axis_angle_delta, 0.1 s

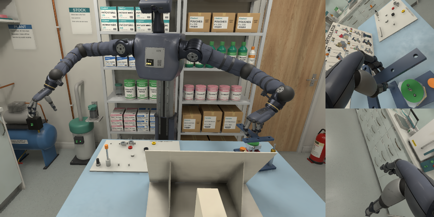R 475 -541 185, 0 0 -100, 91 -42 0, 96, tips 15 -12 123, 21 106 124, 4 106 125, -13 107 122, -28 104 102. L 321 570 178, 1 -1 -100, -50 87 -1, 26, tips 15 -26 124, 24 -67 125, 6 -67 125, -10 -43 56, -22 -42 51. Base. Camera 1217 436 615, -88 -30 -37, -33 94 1

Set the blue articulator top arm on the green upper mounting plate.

right position: 0.0 -0.1 0.0; thumb: 0.0 0.0 0.0
left position: -2.0 2.8 -0.8; rotation: 0.15 0.59 0.79 0.8; gripper: 1.2; thumb: 0.3 -2.9 -1.0; index: -0.2 1.5 -0.5; middle: 0.0 1.4 -0.5; ring: 0.0 0.0 0.0; little: 0.1 0.0 0.0
base: 0.0 0.0 0.0
